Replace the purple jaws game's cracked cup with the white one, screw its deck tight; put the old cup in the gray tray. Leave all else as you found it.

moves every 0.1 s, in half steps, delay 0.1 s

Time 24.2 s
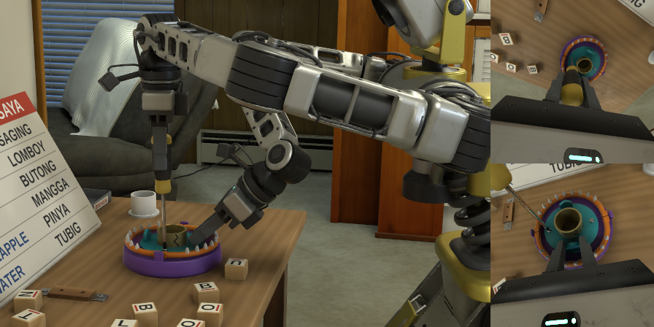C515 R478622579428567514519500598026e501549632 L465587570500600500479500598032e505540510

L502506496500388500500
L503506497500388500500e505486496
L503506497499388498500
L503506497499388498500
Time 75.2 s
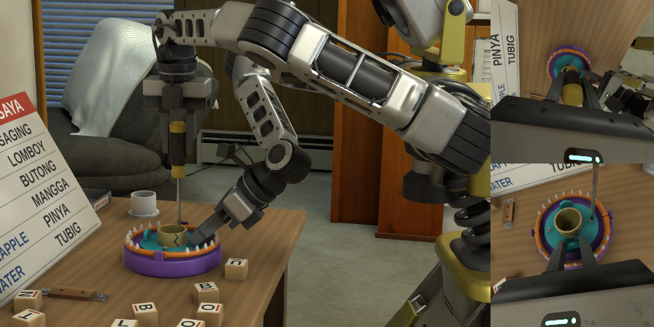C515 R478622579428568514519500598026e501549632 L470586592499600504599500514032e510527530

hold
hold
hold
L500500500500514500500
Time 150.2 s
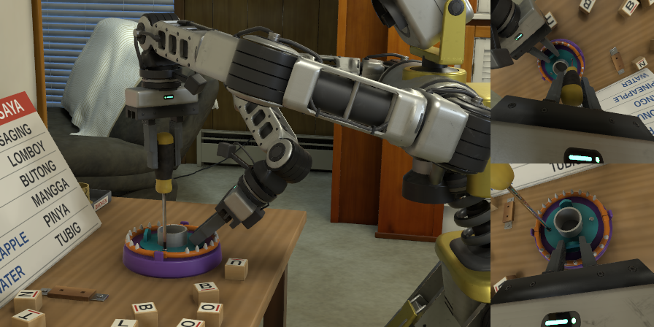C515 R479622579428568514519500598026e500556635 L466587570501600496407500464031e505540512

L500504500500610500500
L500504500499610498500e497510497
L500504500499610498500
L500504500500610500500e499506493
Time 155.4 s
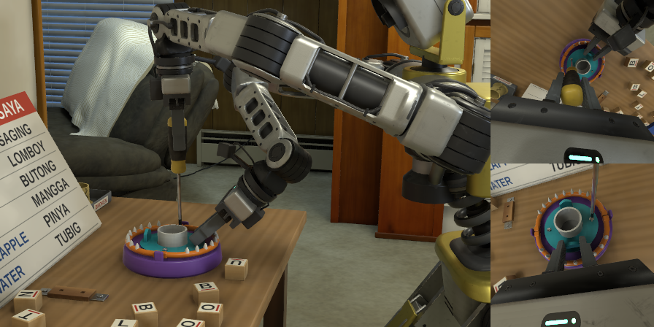C515 R479622579428568514519500598026e500556635 L471585592504600500510500401031e507534531

L500508500500544500500
L500506497500584500500e497508503
L500504497500602500500
L500504500499606498500
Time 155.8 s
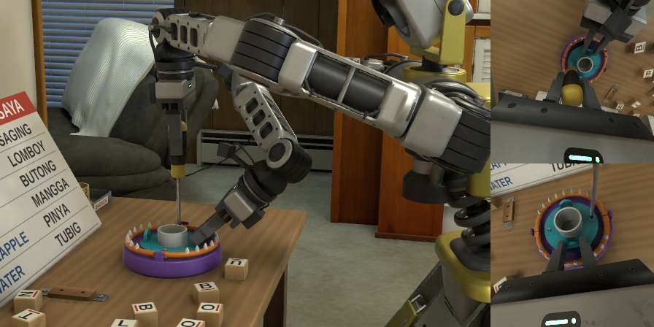C515 R479622579428568514519500598026e500556635 L471586592503600499469500405031e507536531

L500504500499606498500e497510505
L500504500500606500500
L500504500500606500500
L500504500499606498500e497508500
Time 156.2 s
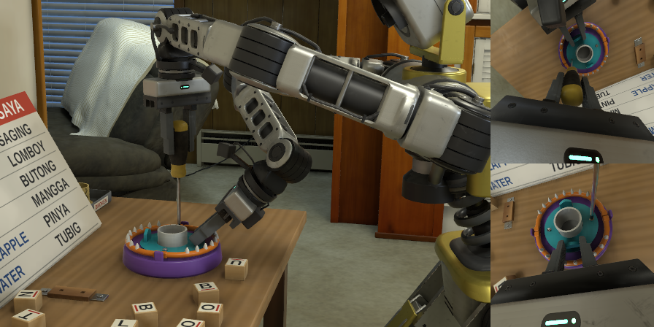C515 R479622579428568514519500598026e500556635 L471586592501600497406500466031e506538531

L500504500499606498500
L500504500500606500500
L500504500500606497500e498508494
L500504500499606498500
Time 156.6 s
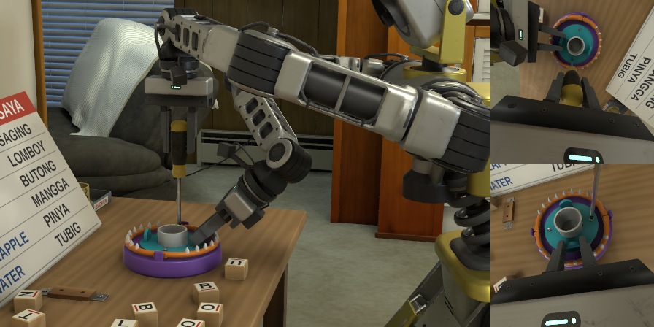C515 R479622579428568514519500598026e500556635 L471586592498600497406499535031e505539530

L500504500499606498500
L500504500499606498500e496510493
L500504500499606498500
L500504500499606498500e498506491
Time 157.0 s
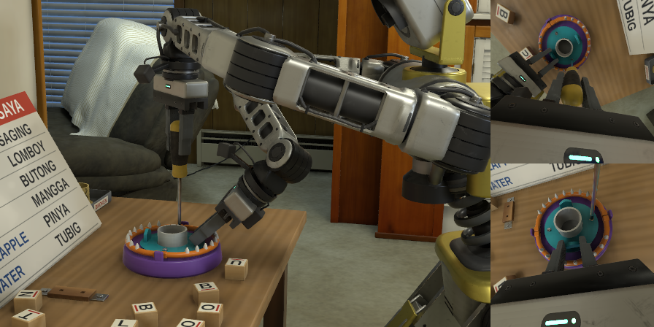C515 R479622579428568514519500598026e500556635 L471586592496600499470500595031e505541529

L500504500500606497500
L500504500500606497500
L503504500500606500500
L503504500500598500500e498508494
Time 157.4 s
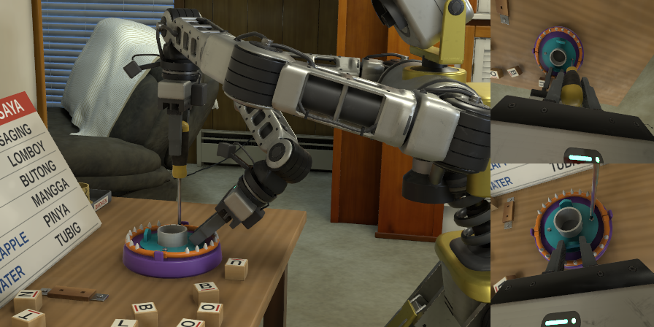C515 R479622579428568514519500598026e500555635 L471586592496600502548500588031e504544527

L500504500499562498500
L500504500500522497500
hold
hold
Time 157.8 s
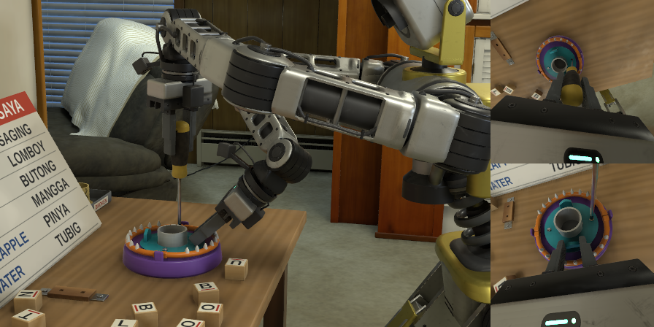C515 R479622579428568514519500598026e500556635 L471586592496600503570500572031e504544527

L500500500499486498500
L500496500499468498500
L500496500500436500500
L500496500500406500500e504486505
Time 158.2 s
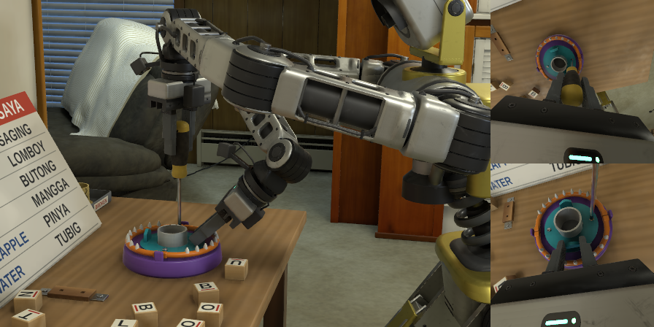C515 R479622579428568514519500598026e500556635 L470586592496600502556500583031e504543527

L500498500500394500500
L500500500500392500500
L500500500500390500500e505488509
L500500500500390500500
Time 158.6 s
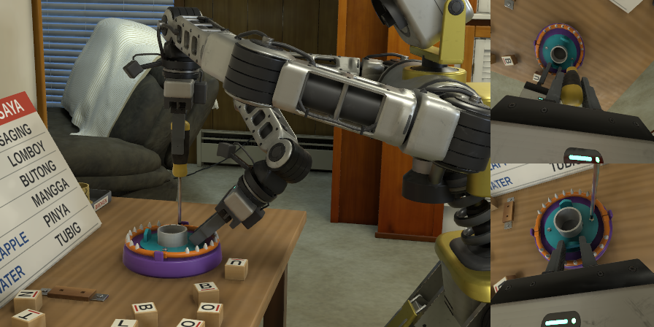C515 R479622579428568514519500598026e500555635 L471586592496600499469500595031e505541529

L500500500500392500500
L499500498500392500500e505490509
L500500500500390500500
L500498500500390500500
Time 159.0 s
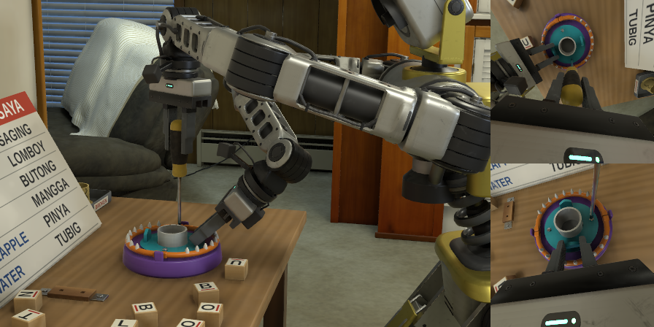C515 R479622579428568514519500598026e500556635 L470586592498600496414500551031e505539531

L502500499500392500500e504492505
L502500499500392500500
L500500500500392500500e504490505
L500500500500390500500
